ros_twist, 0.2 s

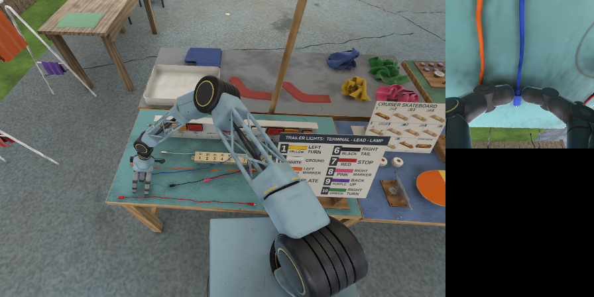R 541 628 859, -12 33 -94, -99 -10 9, 8, tips 0 -19 158, 30 110 167, 0 12 161, -30 95 176. Base. Head -2 57. Camera 10 201 1909, 55 -1 -83, -3 -100 0

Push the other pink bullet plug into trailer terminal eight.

twist: {linear: {x: 0.000, y: 0.000, z: 0.000}, angular: {x: 0.00, y: 0.00, z: 0.00}}
gripper: {position: 0.024}
thumb: {thumb_x: 0.000, thumb_y: -0.022, thumb_z: -0.005}
index: {index_x: 0.000, index_y: 0.042, index_z: -0.026}
middle: {middle_x: 0.000, middle_y: 0.035, middle_z: -0.005}
ring: {ring_x: 0.000, ring_y: 0.079, ring_z: -0.042}
cmd_vel: {linear: {x: 0.000, y: 0.000}, angular: {z: 0.00}}
head: {pan: 0.00, tilt: 0.00}
